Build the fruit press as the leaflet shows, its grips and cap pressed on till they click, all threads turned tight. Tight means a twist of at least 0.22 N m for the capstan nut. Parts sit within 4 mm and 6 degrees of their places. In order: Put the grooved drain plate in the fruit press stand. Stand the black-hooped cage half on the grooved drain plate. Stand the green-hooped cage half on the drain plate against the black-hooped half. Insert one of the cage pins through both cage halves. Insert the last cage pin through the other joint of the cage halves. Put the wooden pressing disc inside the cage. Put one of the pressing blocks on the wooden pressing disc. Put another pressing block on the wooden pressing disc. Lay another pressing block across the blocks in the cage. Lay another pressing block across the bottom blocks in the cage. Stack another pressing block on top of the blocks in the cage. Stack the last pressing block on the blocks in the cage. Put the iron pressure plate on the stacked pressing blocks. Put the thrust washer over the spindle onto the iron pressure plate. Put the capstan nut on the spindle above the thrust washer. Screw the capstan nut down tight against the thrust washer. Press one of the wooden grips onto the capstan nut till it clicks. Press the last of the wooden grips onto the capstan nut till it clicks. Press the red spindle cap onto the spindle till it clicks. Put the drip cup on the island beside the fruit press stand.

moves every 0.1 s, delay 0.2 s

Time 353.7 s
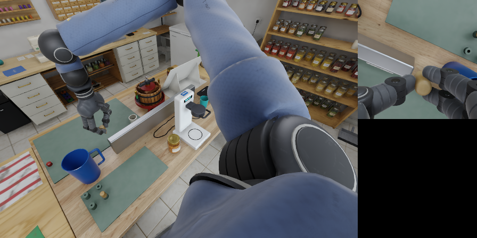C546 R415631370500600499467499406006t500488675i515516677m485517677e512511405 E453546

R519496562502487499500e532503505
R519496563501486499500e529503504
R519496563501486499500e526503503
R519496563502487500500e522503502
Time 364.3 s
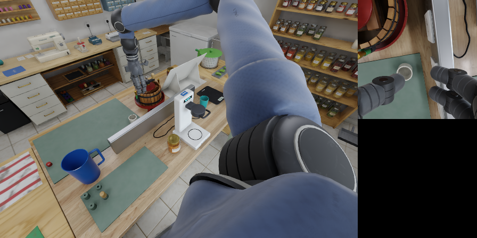C546 R438635432499600494555496417033t500472676i515527678m485527678e540519409 E453546

R485514432e484507502
R485513432e482507502
R485512432500500500500e477506501
R485512434500499500500e472506500
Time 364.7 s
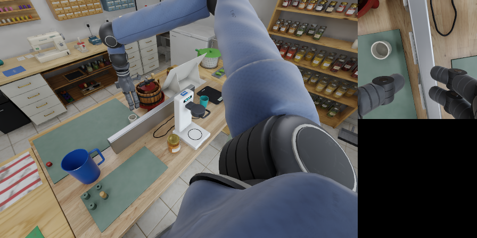C546 R432641404499600496556497417033t500472676i515527678m485527678e533520410 E453546

R485513433e467506499
R485512433e464508498
R486512432500500500500e461508497
R486513434e457508495
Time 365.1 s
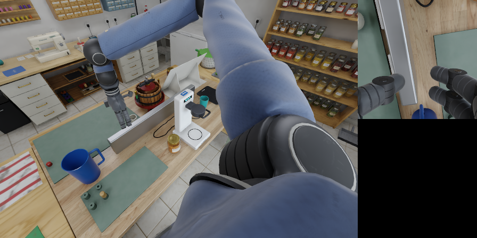C546 R425647373500600497557497418033t500472676i515527678m485527678e519521409 E453546

R485512433500499501500e453508492
R485512433501499500500e449508490
R486512434e445511486
R486512434500499500500e445512483
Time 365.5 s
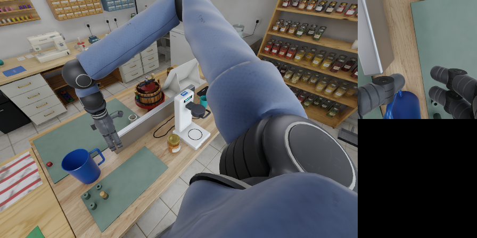C546 R419653346500600499557499418033t500472676i515527678m485527678e497524405 E453546

R486515435e445513480
R488520437500500500500
R489528447
R492540461500499500500
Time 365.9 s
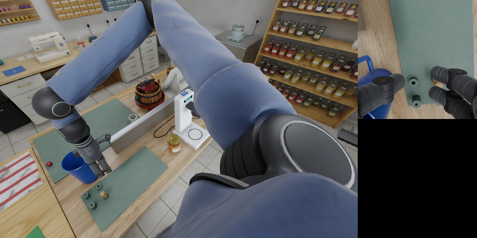C546 R414659322500600500558500418033t500472676i515527678m485527678e471528396 E453546

R496541478
R499532492500500501500
R501519498e503526504
hold
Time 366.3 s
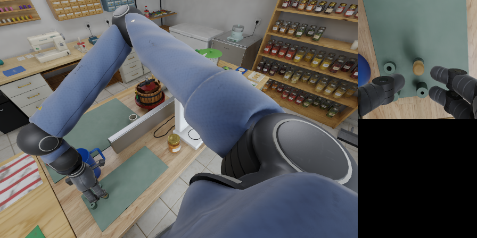C546 R411675309501600500558500419033t500472676i515527678m485527678e459542391 E453546

R500500498
hold
hold
hold
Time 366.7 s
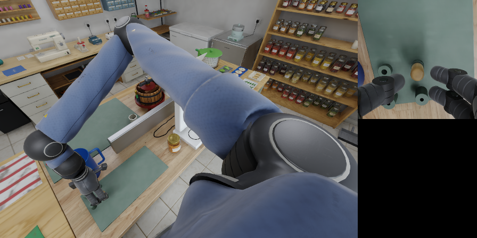C546 R411677308500600500558500419033t500472676i515527678m485527678e459546391 E453546

hold
R499500501
hold
R499499500
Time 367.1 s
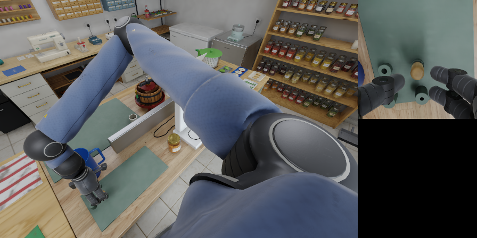C546 R411678308500600500558500419033t500472676i515527678m485527678e459546391 E453546

hold
hold
R501501498
R502509499
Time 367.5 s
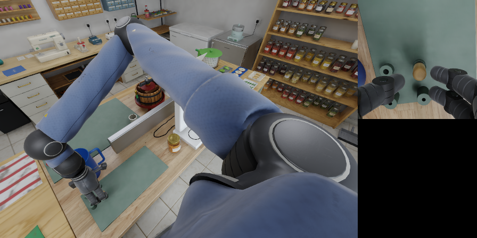C546 R410678309500600500558500418033t500472676i515527678m485527678e459546391 E453546

R502517500
R501520500
R500516498
R500508498
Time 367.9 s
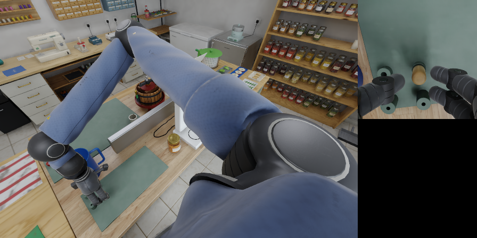C546 R411683310500600500558500419033t500472676i515527678m485527678e459551392 E453546

R500502498
hold
hold
hold
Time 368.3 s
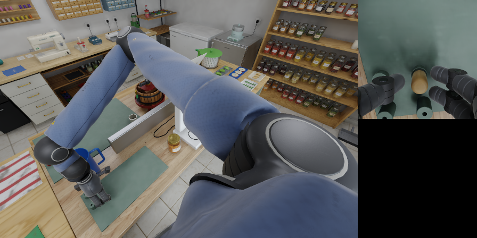C546 R411686309500600500558500419033t500472676i515527678m485527678e459553391 E453546

hold
Rt500504501i500494500m500495500
hold
Rt500504500i500494500m500495500
Rt500506500i500494500m500495500
Rt500506500i500494500m500495500
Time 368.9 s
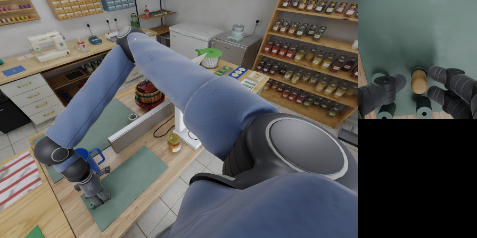C546 R411686309500600500558500419026t500475677i515522678m485523678e459553391 E453546

Rt500505500i500494500m500495500
Rt500505500i500494500m500495500
Rt500501500i500499500m500495500
Rm500495500
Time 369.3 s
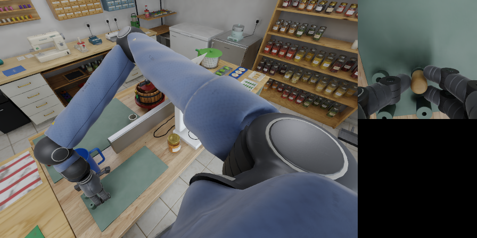C546 R411686309500600500558500419014t500480677i515516679m485518678e459553391 E453546

Rm500495500
Rt500509497i500492497m500496498
Rt500523490i500482493m500487494
Rt500529486i500477490m500482491
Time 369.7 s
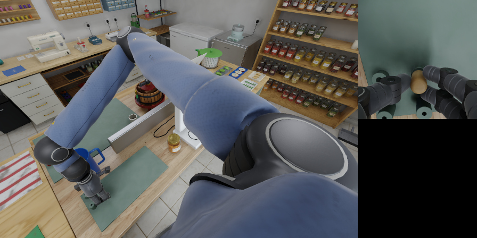C546 R411686309500600500558500419011t500481677i515516679m485514678e459553391 E453546

Rm500481491
Ri500477490m500480491
Rt500526486i500476489m500479490
Rt500527486
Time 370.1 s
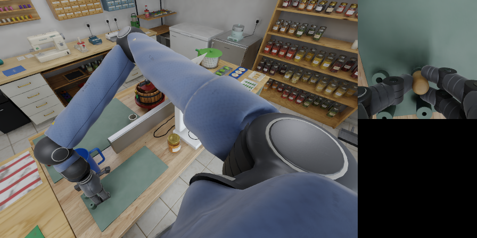C546 R411686309500600500558500419007t500484676i515514678m485513678e459553391 E453546

Rt500528485i500476489m500478489
Ri500475488
R500493499t500529484m500477489
R500483499t500530484i500474488
R500472498t500530483i500473487m500476488e505478503
R500462498t500531483m500475488e506469503
R501457504t500532482m500475487
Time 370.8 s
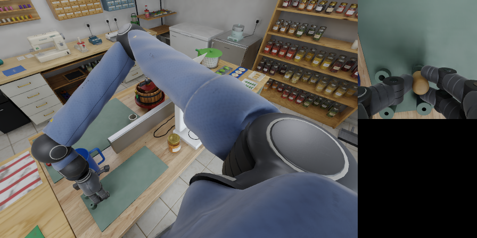C546 R411680309500600500558500418007t500485676i515514678m485513678e460548392 E453546

R502459517t500533480i500471485m500473486
R504466527500499499500t500534480i500470485
R505477534500498499500
R505485537m500472486
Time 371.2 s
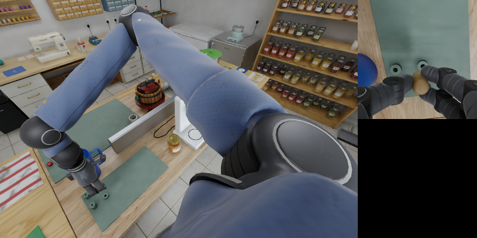C546 R412665316500600500558500419006t500485676i515514678m485513677e468536396 E453546

R504490537500499500500e534492514
R504491534501499500500e532490513
R504492533501498500500
R504491533
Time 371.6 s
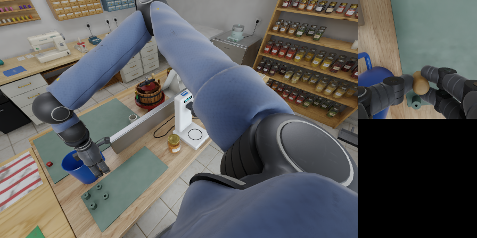C546 R414660332500600500560500420006t500485676i515514678m485513677e482531401 E453546

R505491535
R505492535501499500500
R505492535501498500500
R504492535e527494507
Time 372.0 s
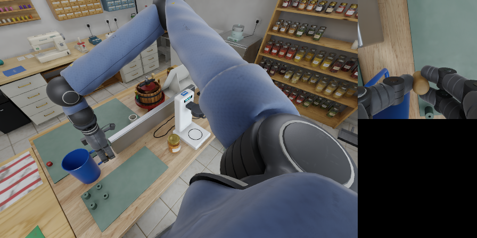C546 R416657347500600500562500421006t500485676i515514678m485513677e495529406 E453546

R504491534501499499500
R504491535501499499500
R505492534501499500500
R505491535501498500500
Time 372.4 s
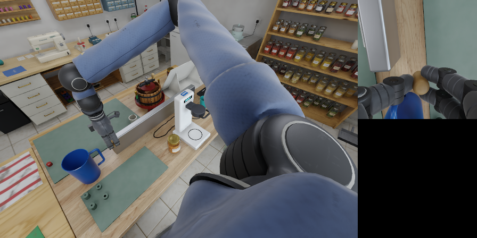C546 R417654362501600500563500423006t500485676i515514678m485513677e504526408 E453546

R505491535e523496504
R504491535500499500500e521496503
R504491534500499500500e518497502
R504491534501499500500
